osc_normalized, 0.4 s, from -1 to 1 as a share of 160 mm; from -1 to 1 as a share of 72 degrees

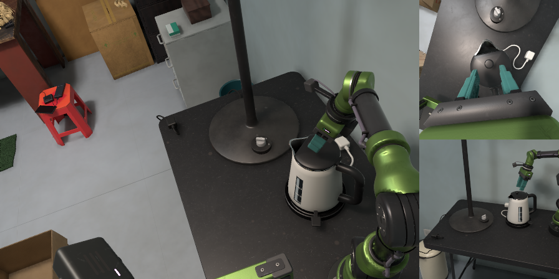R 293 -34 274, 28 19 -94, 56 -83 0, 46. Camera -231 280 1012, 66 -6 -75, -30 -94 -19

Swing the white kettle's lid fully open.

[0.042, 0.030, -0.013, 0.000, 0.000, 0.000, 0.02]
